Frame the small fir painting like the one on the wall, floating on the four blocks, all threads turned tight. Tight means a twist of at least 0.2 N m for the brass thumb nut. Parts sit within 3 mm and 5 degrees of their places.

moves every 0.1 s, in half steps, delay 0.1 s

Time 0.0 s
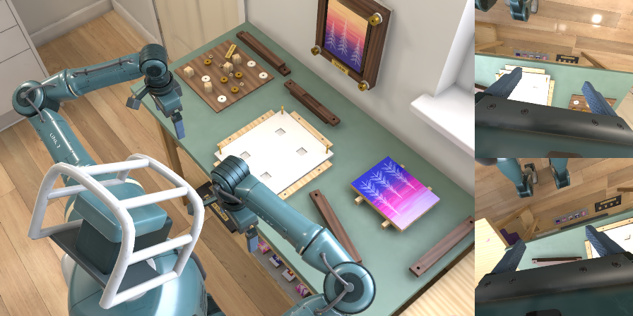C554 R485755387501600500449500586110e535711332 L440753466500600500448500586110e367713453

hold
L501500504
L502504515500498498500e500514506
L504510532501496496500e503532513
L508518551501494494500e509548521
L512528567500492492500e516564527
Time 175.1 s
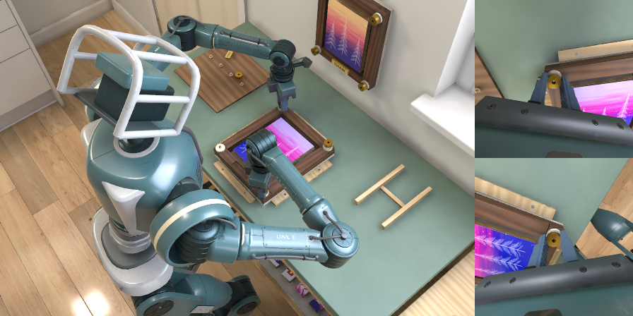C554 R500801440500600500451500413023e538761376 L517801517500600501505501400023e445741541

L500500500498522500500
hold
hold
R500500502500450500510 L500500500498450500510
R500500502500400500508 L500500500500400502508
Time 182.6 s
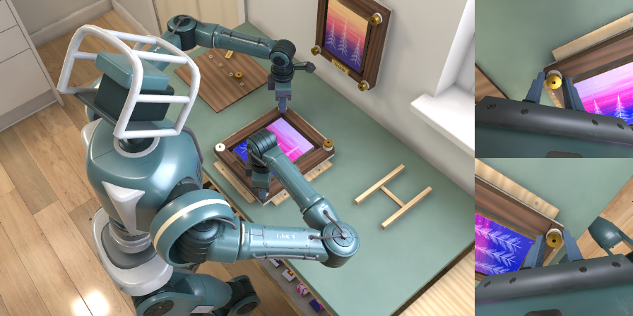C554 R500801440500600500484500401032e538759376 L517802517500600500497500400038e445742541

R500496500e504488499 L500496500
R500480500500498500500e507472504 L498478501500498500500
R503464503500492500500e511454507 L495462505500490500500
R512470511500466500500e509462506 L482470520500464500500
R524486519500438500500e505478503 L469488540500436500500
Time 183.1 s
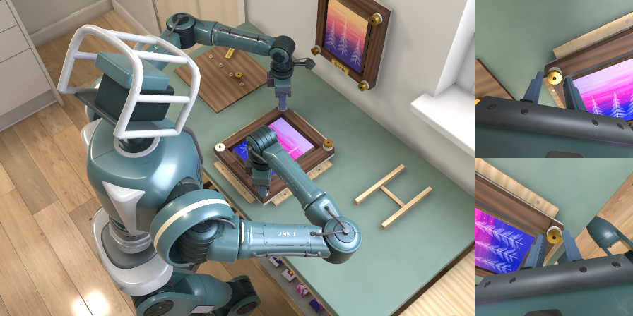C554 R500797440500600500486500401032e540753377 L517797517500600500500500400038e445740542

R533496525500418500500e503486503 L460498554500414500500
R538500530502404500500 L454500559500400502500
R538500530502400499500 L452500560500396502500
R540500531502398499500 L451502562500396502500
R540500531500398498500 L451502562500396502500e443496514
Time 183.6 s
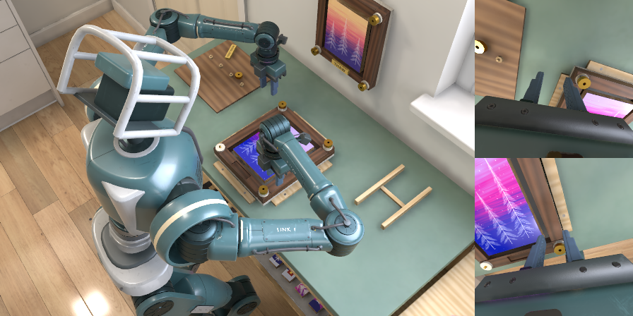C554 R509795447500600500560500420032e540749378 L506796532500600500573500431038e431739547

R540500531500398498500 L451500562500396502500e448492511
R540500531502396499500 L451498562501396502500e446494509
R540500531502396500500 L451500562501394502500
R540500529500398500500 L452500560500394502500
R540498531500396498500 L452502560500398502500
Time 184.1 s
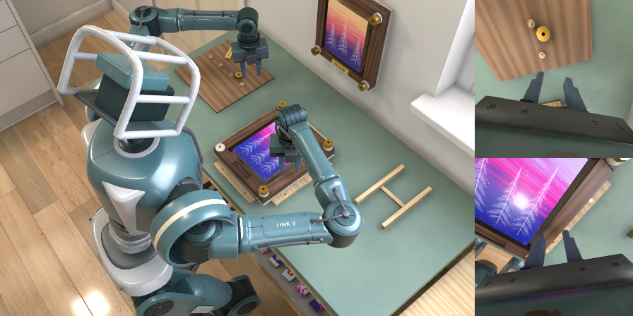C554 R520795455500600500600500504032e540747382 L492796549500600500597500523038e416739550

R540498531502396499500 L460516552500412502500
R540500531502398500500 L469532540500430500500
R540502531502398500500 L481542524500460500500
R540500531502398499500 L491544510500486500500
R540498531500398498500 L500528500500496500500
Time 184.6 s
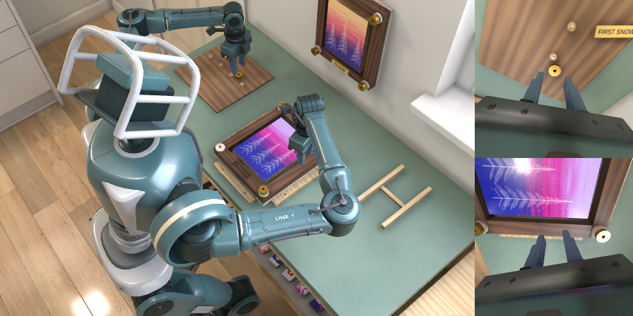C554 R532795464499600500544500590032e539744390 L482803562500600500557500582038e407742551

R540500529500398498500
R540500529502398499500
R540500531502396499500 L500500500
R540500531500396498500
R536500530500404498500
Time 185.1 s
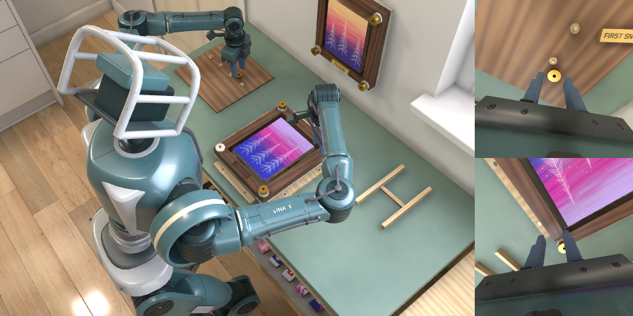C554 R542794471500600500460500591032e538742396 L483805561500600500556500583038e407742551

R529498524502424499500
R519500515500448500500
R511500507500472500500
hold
hold
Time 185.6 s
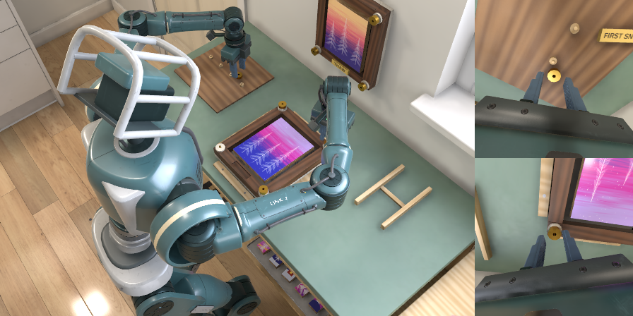C554 R549794477499600500414500552032e536741403 L483805562500600500556500583038e408742551

hold
L500510500e502494500
L500522502
L500524502
L500522500
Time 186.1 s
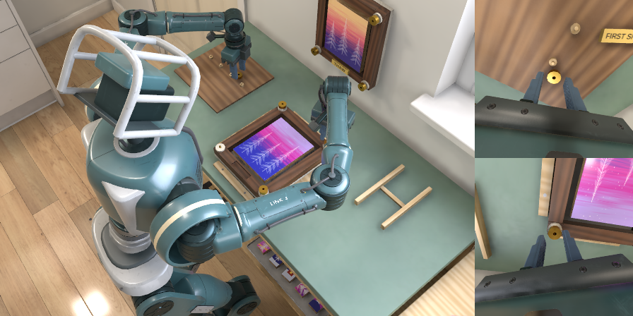C554 R549794477500600500414500551032e536741402 L482808562500600500556500583038e408742551

L500512500502498500500
hold
L500500500500500500500
hold
hold
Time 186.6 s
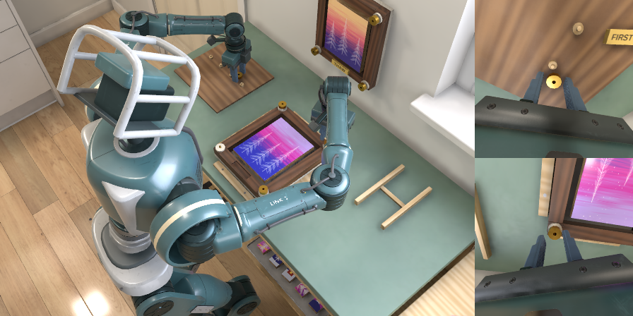C554 R549794477500600500414500552032e536741402 L482811562500600500556500583038e408743550

L500500500500500500478
hold
hold
hold
hold
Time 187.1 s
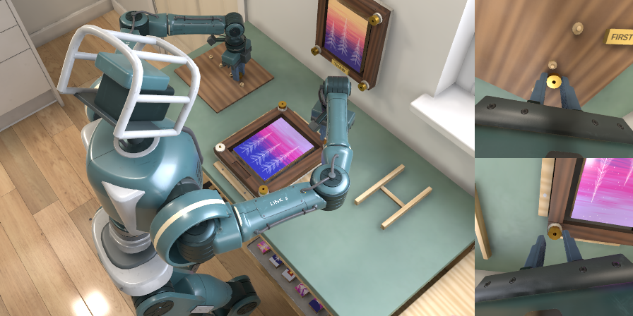C554 R549794477500600500414500552032e536741402 L482811562500600500556500583024e408743551

hold
L500496500
L500480500
L500458498
L499446489500492500500
L496444476500482502500
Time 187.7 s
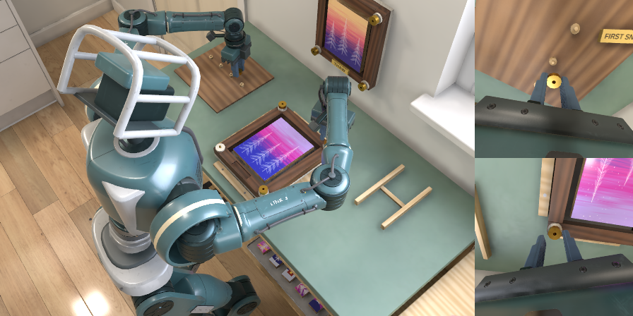C554 R549794477500600500414500552032e536741402 L483804561500600500555500584024e408741551

L492458450500462502500
L489476423500442502500
L484490401500426502500
L481496388500414502500
L480500384500412502500e502496500
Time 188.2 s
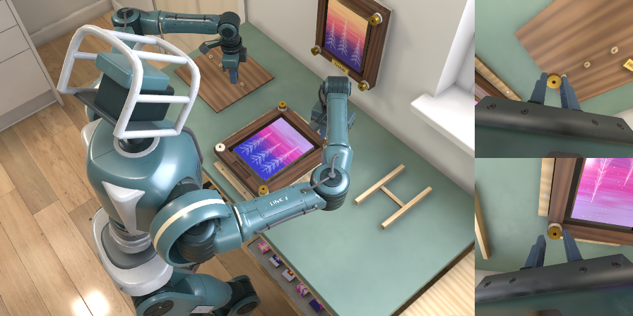C554 R549794477500600500414500552032e536741402 L479796542500600501507499600024e404739551

L481502386500412502500e512494501
L481502386500412502500
L481502388498414501500
L482502390500416500500
L484500393500418500500
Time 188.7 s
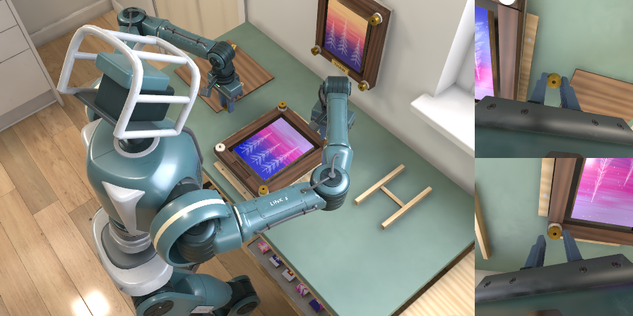C554 R549794477500600500414500552032e536741402 L474797511500600501432499573024e408739551

L484500393500418502500
L483502397500418502500
L484502407500426500500
L489500431500446500500e561504487
L493500455500464500500e544498489
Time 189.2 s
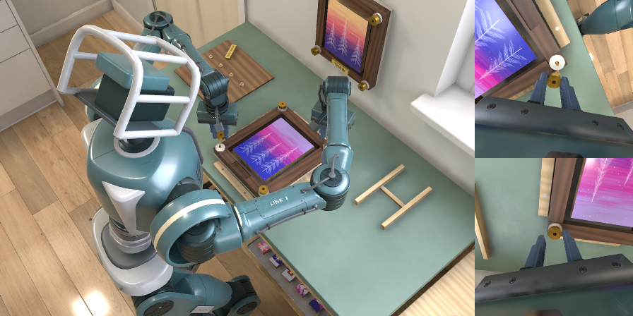C554 R549794477500600500414500552032e536741402 L469797484500600501401500511024e427742548

L497500479500482500500
hold
hold
R500500500500498500500 L501500502498498500500
R500504500500488500500 L501504502500488500500
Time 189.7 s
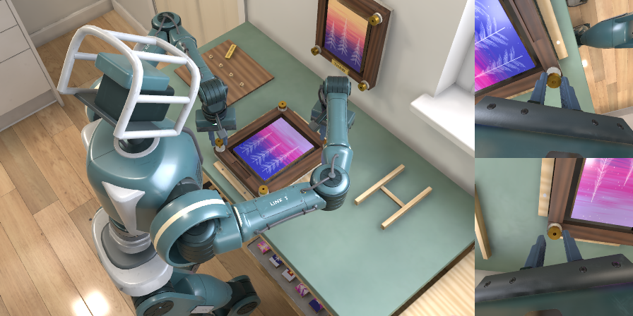C554 R549794477500600500414500551032e536741402 L468797479500600500400500499024e433742546

R498508500500478500500 L500510502500480500500
R496512499500478500500 L500512502500480500500
R498516500500480498500 L500512502500486500500
R500518500500488498500 L500512500500492500500
R500520500500496500500 L500510500
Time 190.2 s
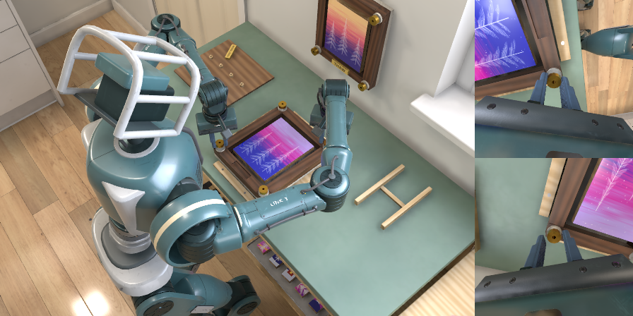C554 R549798477500600500406500535032e536743402 L468800480500600500401500484024e432744547

R500512500
L500502500
hold
hold
R500500500500550500483 L500502500500550500500
R500500500500600500500 L500502500498600500500
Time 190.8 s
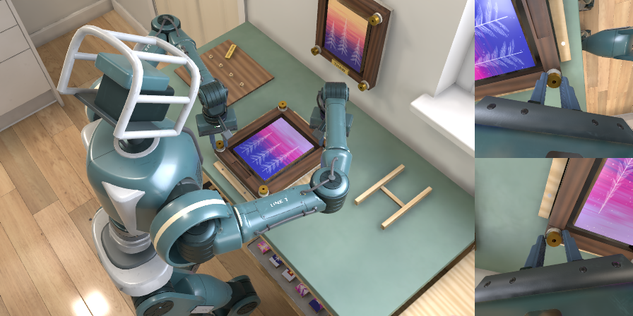C554 R549799477500600500413500548031e536744402 L468800480500600500400500498023e432744547

R500500500500618502500 L500502500498618500500e500492500
R502500500500616502500 L500502500498618500500
R502500500500618502500 L500502500498622500500
R502500500500620502500 L500502500498620500500e502486499
R502500500500620502500 L500502500498618500500
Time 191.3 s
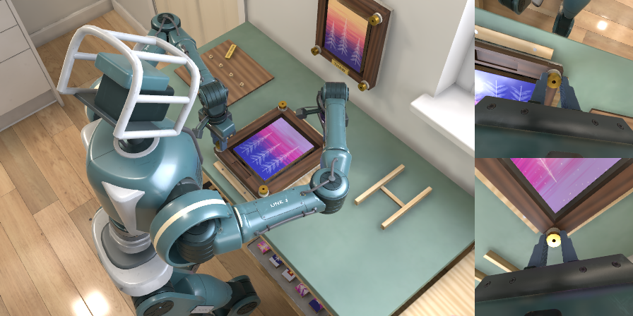C554 R548799477500600500505500600023e535744402 L468800480500600500455500589023e433742547

R502500500500618500500 L500502500498618500500
R502500500500618500500 L500502500498618500500
R502500499500618502500 L500502500498618500500
R502500499500618502500 L500502500498618500500e500492500
R500500498500620502500 L500502500498618500500
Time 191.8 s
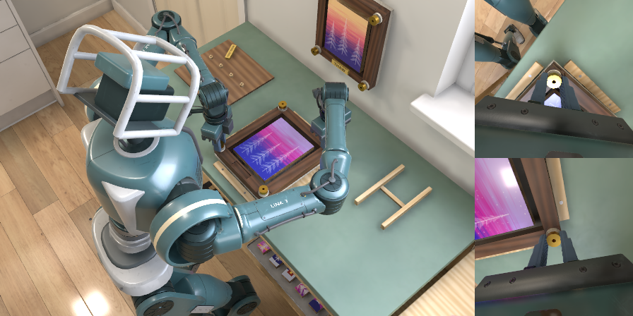C554 R549799477500600501587499549023e535745402 L468800480500600500551500586023e433741546

R500500498498620501500 L500502500498618500500
R500500498500618502500 L500502502498620500500e498492500
R500500498500618502500 L500502502498620501500
R500500498499620504500 L500500502498618501500
R500500500499618504500 L500500500498618500500e500492500
